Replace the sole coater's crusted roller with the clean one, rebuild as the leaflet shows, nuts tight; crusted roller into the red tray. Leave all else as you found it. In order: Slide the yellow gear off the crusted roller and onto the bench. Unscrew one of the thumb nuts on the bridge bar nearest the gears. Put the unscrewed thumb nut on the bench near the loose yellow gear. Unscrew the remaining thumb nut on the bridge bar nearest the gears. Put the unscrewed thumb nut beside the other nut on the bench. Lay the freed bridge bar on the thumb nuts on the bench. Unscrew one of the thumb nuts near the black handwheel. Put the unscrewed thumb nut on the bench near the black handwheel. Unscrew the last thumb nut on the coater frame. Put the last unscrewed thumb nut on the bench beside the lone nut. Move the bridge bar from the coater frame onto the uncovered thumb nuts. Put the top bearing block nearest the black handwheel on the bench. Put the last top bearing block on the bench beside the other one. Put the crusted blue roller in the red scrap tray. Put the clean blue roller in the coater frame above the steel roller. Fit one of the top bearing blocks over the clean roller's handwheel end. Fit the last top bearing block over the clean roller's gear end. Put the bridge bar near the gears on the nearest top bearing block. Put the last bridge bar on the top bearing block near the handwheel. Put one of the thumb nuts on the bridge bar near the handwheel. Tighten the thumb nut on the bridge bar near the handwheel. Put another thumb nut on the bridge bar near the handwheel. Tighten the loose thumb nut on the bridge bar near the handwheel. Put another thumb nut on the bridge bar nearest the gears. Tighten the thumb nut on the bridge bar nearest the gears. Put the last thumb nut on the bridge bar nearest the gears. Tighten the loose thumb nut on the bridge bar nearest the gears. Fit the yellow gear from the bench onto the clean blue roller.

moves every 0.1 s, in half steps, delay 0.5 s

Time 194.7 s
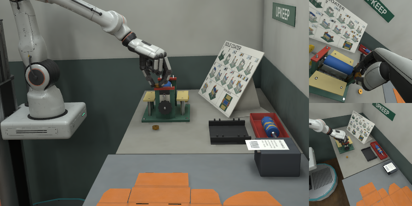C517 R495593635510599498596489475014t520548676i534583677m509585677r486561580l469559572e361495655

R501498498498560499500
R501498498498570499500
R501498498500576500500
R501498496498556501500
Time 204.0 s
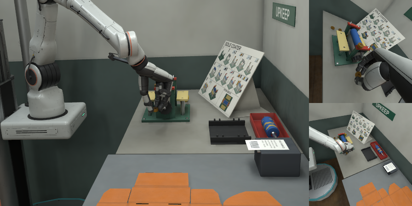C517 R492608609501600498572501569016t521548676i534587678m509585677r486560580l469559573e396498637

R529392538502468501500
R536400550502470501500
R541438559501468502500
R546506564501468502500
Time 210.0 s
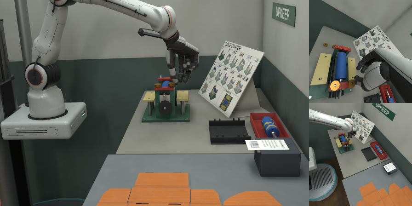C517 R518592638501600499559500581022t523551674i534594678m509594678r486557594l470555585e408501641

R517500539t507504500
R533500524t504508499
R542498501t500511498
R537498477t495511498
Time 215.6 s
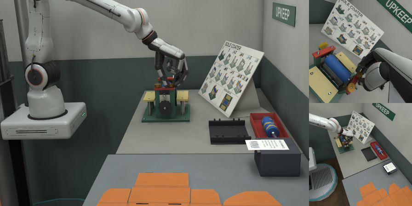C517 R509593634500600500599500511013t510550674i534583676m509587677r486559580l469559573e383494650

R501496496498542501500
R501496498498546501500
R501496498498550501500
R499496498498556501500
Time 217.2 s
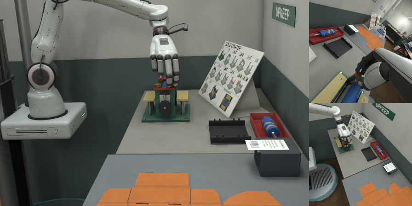C517 R510593634502600500503500400013t519549676i535584677m508584677r486561579l469559572e404499656

Rt508522493i497490497m500491496
Rt501504499i499498499m500498499
Rt500499500i500501500m500501500
Rt501499500i500502500m500501500
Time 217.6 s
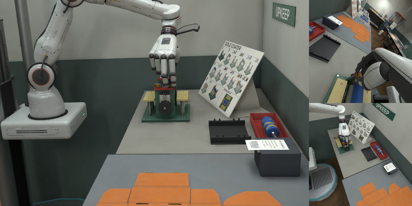C517 R510593634501600499473500404013t519549676i535584677m508584677r486561579l469559572e414503657

Rt501499500i500502500m500502500
Rt501499500i500503500m500503500
Rt502494499i500508500m500508500r500498503l501498503
Rt503492499i499507500m500506500r500496505l501497504
Rt503494500m501504500r500497508l501497508
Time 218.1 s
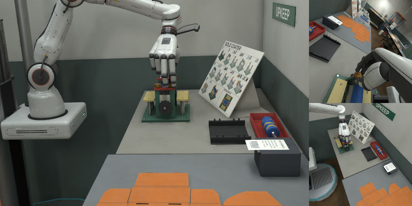C517 R510593634501600500473500404017t518546676i535585678m508585677r486561579l469559572e414503657

Rt501498501
Rl501499505
Rt500501500r500500503
Rr500500503l500500503
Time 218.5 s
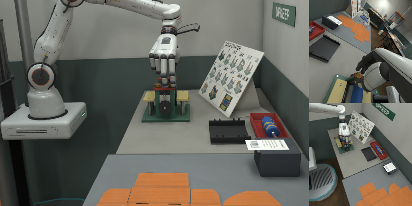C517 R510593634501600499473500404027t519542676i535591678m508591677r486560581l469558574e414503657

R498496499r500500503
R498492499r500500503l500500502
R498482499r500500503l501500501
R496470507500492500500t500499500i500501500m500502500
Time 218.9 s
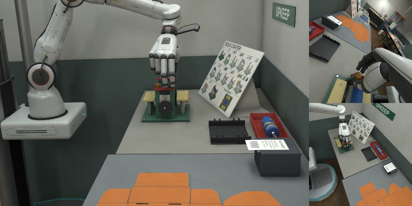C517 R510593634501600499473500404034t521538677i534593678m509593677r486557588l470555581e414503657

R490458525500474500500
R482448548500454500500
R473444576500434500500
R467450600500420500500
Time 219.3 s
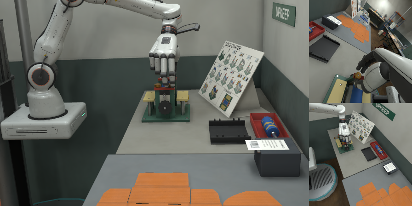C517 R510592634501600500473500404033t521539676i534593678m509593677r486557592l469555584e414503657

R462470612500416500500
R460492614500416500500
R460512614502416499500
R463530616504414501500
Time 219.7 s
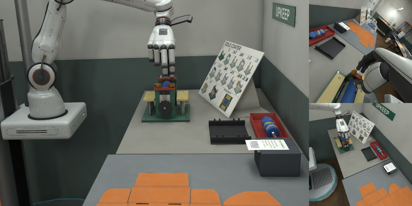C517 R507583641500600500498500400035t521538676i534594678m509595677r486557594l470555584e405500657

R465548607504414501500
R466562603504414501500
R467576594504416501500
R473580578506420500500
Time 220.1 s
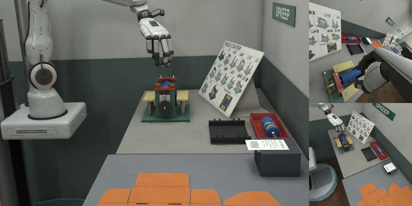C517 R500578666500600498558498419035t521538676i534594678m509595677r486557594l470555584e383494656

R480576555506434500500
R487564537506448500500
R489562530506452500500
R493552521506462498500
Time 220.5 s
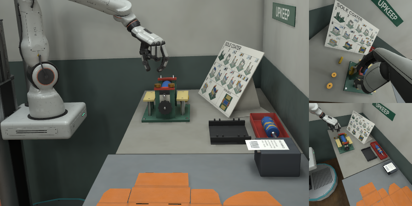C517 R492589689500600497596499470035t521538676i534594678m509595677r486557594l470555584e372494651

R496538509504474499500
R499532502504478501500
R499532502504480501500
R499532502502480499500
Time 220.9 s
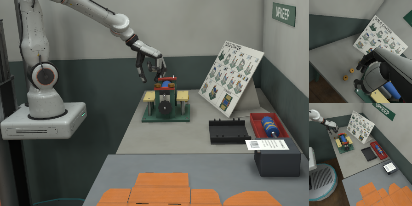C517 R488605701500600497598501519035t521538676i534594678m509595677r486557594l470555584e373494652

R497530503502480499500
R499532502502482501500
R501534502502486499500
R500528500502490499500
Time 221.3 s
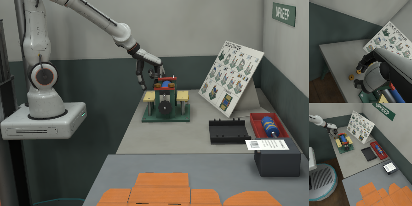C517 R487614704500600498592500540035t521538676i534594678m509595677r486557594l470555584e378494654

hold
R499502498
hold
hold
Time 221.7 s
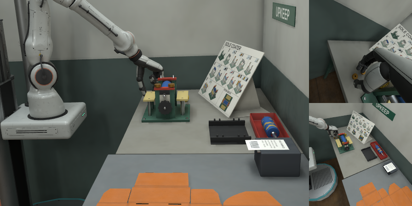C517 R487621705500600499585500553035t521538676i534594678m509595677r486557594l470555584e383494656

R499506498
R501516498
R500522500
R498520501502500499500
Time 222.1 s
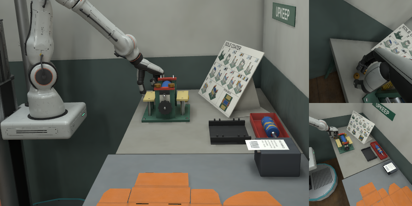C517 R487624705501600499583500556035t521538676i534594678m509595677r486557594l470555584e387495657

hold
hold
R499498498
Rt500502500i500499500m500498500
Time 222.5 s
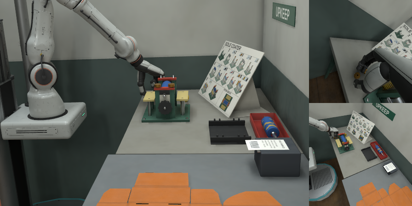C517 R488627705500600499583500556035t521538676i534594678m509595677r486557594l470555584e388495657

Rt500508500i500493500m500492500
Rt500512500i500489500m500489500
Rt500510500i500489500m500490500
Rt501502500i499500500m500499500r500500499
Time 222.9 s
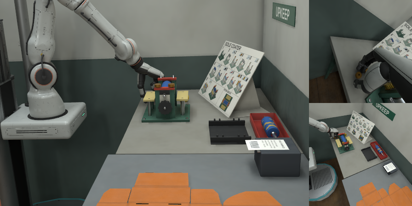C517 R488629705501600500583499556035t521538676i534594678m509595677r486557594l470555584e390495658

Rt501506497i499501499m500499498r500500496l500501497
Rt501511496i499498498m499497497l501500496
Rm499495498r500500496l501501496
Rt500510498i499494499m500494498r500500496l501501496
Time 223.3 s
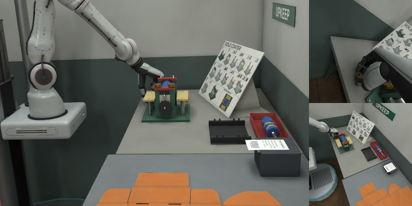C517 R488629705501600500583499556019t521546677i534586678m509587678r486557594l470555584e390495658

Rm500494498r500500496
Rt500506499i499496499m500496499r500501496l500501497
Rr500501496l500501497
Rr500501496l500501497
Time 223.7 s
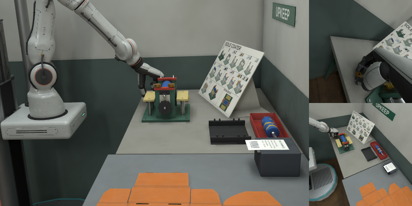C517 R488629705501600500583499556017t522548675i534587677m509587677r486557590l470556581e390495658

Rr500501496l500501497
hold
Rt500507498r499502498l500501498
R499498496
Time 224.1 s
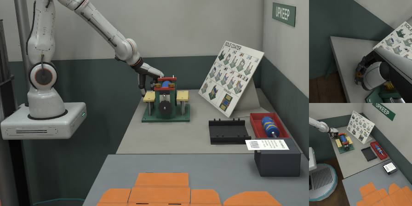C517 R488629705501600500583499556017t521548676i534586678m509586677r486558585l470557577e390495658

hold
Rm500496498r500502499
hold
hold
R498488501
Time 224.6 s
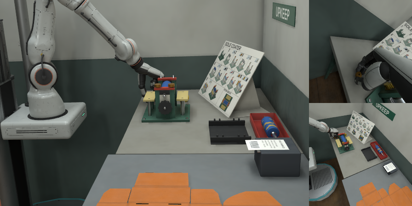C517 R488629705501600500583499556017t521548676i533586677m509586678r486559581l469559573e390495658

R499472498500496500500
R501446496500480500500
R503424489501462502500t500508497
R510408477501450502500t501509497m500495498
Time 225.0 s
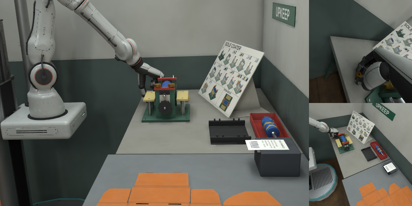C517 R488629705501600500583499556017t521548676i533586677m509586677r486561580l469559573e390495658

R515402465501444502500t501511497i499495499
R522402451501442502500t501511497m500494498
R526408441501440502500t501512497i499494498m500493498
R531416430499440502500
